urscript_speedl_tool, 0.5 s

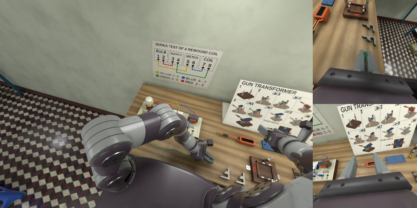R 500 540 262, 23 61 75, 96 0 -29, 49. L 281 727 184, 72 61 -32, -41 -1 -91, 11. Base. Camera 784, 0 80 61, 100 0 0

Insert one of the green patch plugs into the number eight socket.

speedl(in_tool([0.000, 0.000, 0.001, 0.00, 0.00, 0.00]), a=5) # right
rq_move(121) # right
speedl(in_tool([0.032, -0.011, -0.038, 0.08, -0.09, 0.14]), a=5) # left
rq_move(255) # left
set_base([0.000, 0.000, 0.000])
